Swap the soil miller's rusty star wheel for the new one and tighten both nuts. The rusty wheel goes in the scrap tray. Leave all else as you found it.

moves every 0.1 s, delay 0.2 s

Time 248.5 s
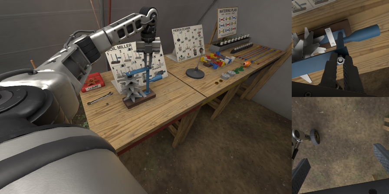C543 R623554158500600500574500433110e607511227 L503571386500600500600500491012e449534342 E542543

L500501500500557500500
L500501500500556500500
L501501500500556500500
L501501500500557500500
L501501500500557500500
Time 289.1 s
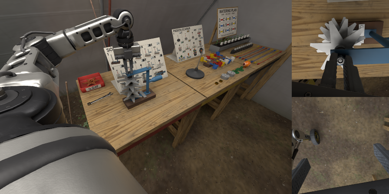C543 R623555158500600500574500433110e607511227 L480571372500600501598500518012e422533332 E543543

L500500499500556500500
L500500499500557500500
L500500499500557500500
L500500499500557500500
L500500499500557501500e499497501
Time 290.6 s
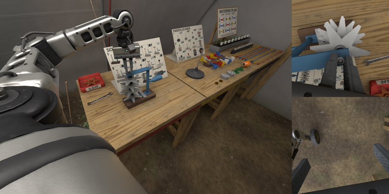C543 R623555158500600500574500433110e607511227 L480572372500600500400500506012e422533332 E542543

L500500500500553500500e499497500
L500500500500533500500
L500500500500511500500
hold
hold
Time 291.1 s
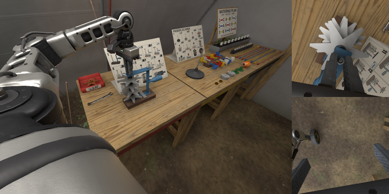C543 R623555158500600500574500433110e607511227 L480572372500600500429500570012e422533332 E543543

L500500500500500500510
hold
hold
hold
L500500500500487500500
L500500500500464500500
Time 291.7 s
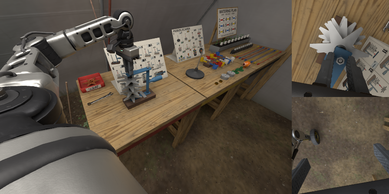C543 R623555158500600500574500433110e607511228 L480572372500600500429500571022e422533332 E542543

L500500500500448500500
L500500500500444500500
L500500500500443500500
L500500500500443500500
L500500500500443500500
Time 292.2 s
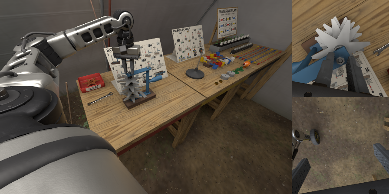C543 R623555158500600500574500433110e607511228 L480572372500600500400500509022e422533332 E542543

L501500500500443499500
L501500500500444499500
L500500500500444500500e498497500
L500501500500443500500
L500500500500443500500
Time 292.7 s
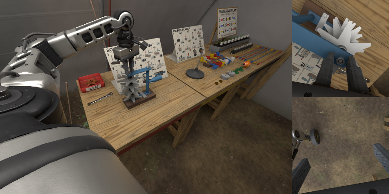C543 R623555158500600500574500433110e607511228 L480572372500600500446500416022e422534332 E542543

L499500499500443500500
L500500500500443500500
L500500500500444500500
L500500500500444500500
L500500500500443500500
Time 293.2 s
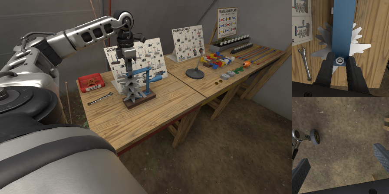C543 R623555158500600500574500433110e607511228 L480572372500600500550500413022e422533332 E542543

L500500500500443500500
L500500500500443500500
L500500500500443500500
L500500500500444500500e499497500
L500500500500444500500
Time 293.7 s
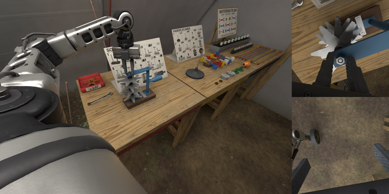C543 R623555158500600500574500433110e607511227 L480572372500600500600500504022e422534332 E542543

L500500500500443500500
L500500500500443500500
L500500500500456500500
L500500500500480500500
L500500500500495500478
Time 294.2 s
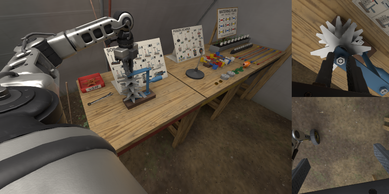C543 R623556158500600500574500433110e607511228 L480572372500600500543500590022e422534332 E542543

hold
hold
hold
L500500500500514500500
L500500500500537500500
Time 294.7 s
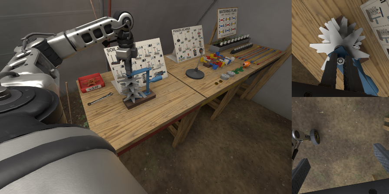C543 R623556158500600500574500433110e607511228 L480572372500600500525500597012e422534332 E542543

L500500500500552500500
L500500500500556500500
L500500500500556500500
L500500500500556500500
L500500500500557500500
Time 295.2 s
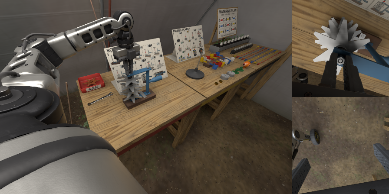C543 R623556158500600500574500433110e607511228 L480572372500600500582500558012e422534332 E542543

Re499500500 L500500500500557500500e499497500
L500500500500557500500
L500500500500557500500
L500500500500556500500
L500500500500556500500
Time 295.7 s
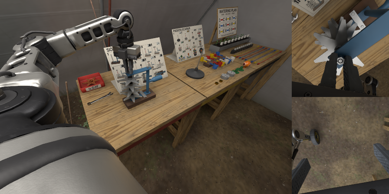C543 R623555158500600500574500433110e606510227 L480572372500600500584500445012e422533332 E542543

L500500500500557500500
L500500500500557500500
L500500500500557500500
L500500500500557500500
L500500500500556500500
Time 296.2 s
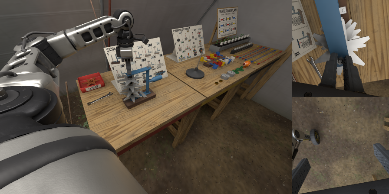C543 R623555158500600500574500433110e607510227 L480572372500600500501500400012e422533332 E542543

L500500499500556500500e499497500
L500500499500557500500
L500500499500557500500
L500500500500557500500
L500500500500557500500
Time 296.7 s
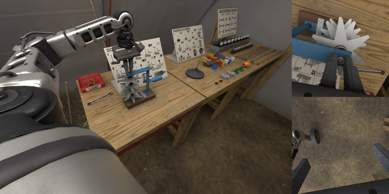C543 R623555158500600500574500433110e607510227 L480572372500600500412500453012e422533332 E542543

L500500499500557500500
L500500499500557501500
L500500499500544501500
L500500499500520500500
hold
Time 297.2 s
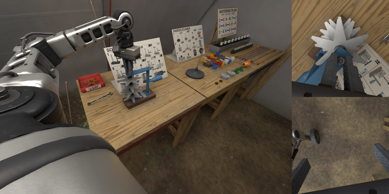C543 R623555158500600500574500433110e607510227 L480572372500600501418500557012e422533332 E543543

hold
L500500500499500500510
hold
L500500500500496500500
L500500500500475500500
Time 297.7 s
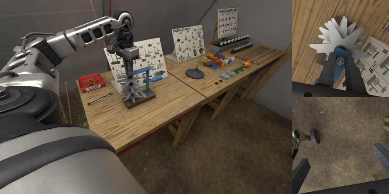C543 R623555158500600500574500433110e607510228 L480572372500600500429500571022e422533332 E542543

L500500500500454500500
L500500500500445500500
Re499500500 L500500500500444500500e500497500
L500500500500443500500
L500499500500443500500
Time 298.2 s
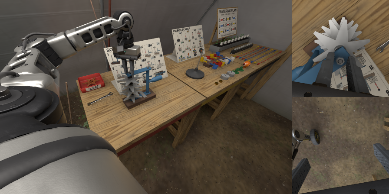C543 R623555158500600500574500433110e607510228 L480572372500600500402500520022e422534332 E542543

L500500500500443500500
L500500500500443500500
L500500500500444500500
L500500500500444500500
L500500500500443500500
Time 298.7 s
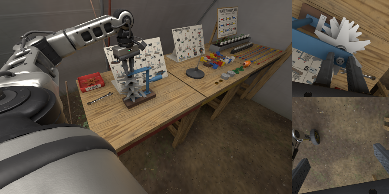C543 R623554158500600500574500433110e606510227 L480571372500600500437500422022e422532332 E542543

L500500500500443500500
L500500500500443500500
L500500500501443500500e499498500
L500500500501443500500
L500500500500444500500
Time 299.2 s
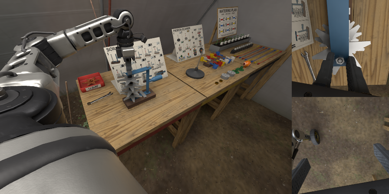C543 R623554158500600500574500433110e606510227 L480571372500600500540500408022e422533332 E542543

L500501500500444500500
L500500500500443500500
L500500500500443499500
L501500500500443499500
L500500500500444500500e499497501
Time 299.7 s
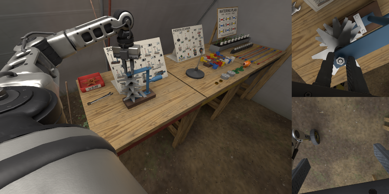C543 R623555158500600500574500433110e606510227 L480572372500600500600500493022e422533332 E542543

L500500500500444500500
L500499500500443500500
L500500500500447500500
L500500500500467500500
L500500500500489500478
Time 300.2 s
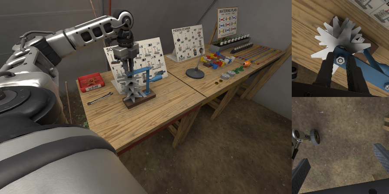C543 R623555158500600500574500433110e606510228 L480572372500600500552500585022e422532332 E542543

hold
hold
hold
L500500500499504500500
L500500500499524500500
